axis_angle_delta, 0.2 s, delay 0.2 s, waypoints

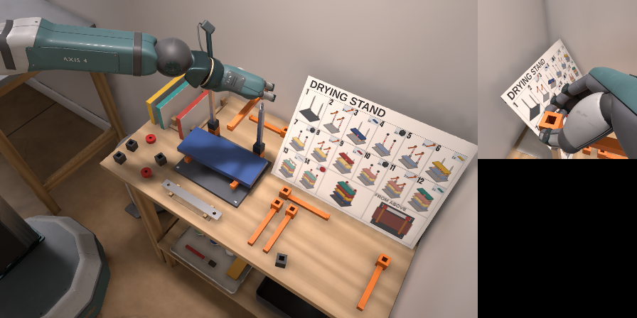R 670 601 301, 1 71 -71, 100 -2 0, 20, tips 15 28 124, 24 63 126, 6 63 125. Base. Camera 982 25 874, -33 51 -79, 84 55 1

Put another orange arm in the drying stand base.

position: 0.8 0.2 -1.7; rotation: -0.03 -0.51 -0.86 0.4; gripper: 0.5; thumb: 0.3 1.7 -0.5; index: -0.2 -1.0 -0.3; middle: -0.1 -0.9 -0.4
base: -0.1 0.0 0.0
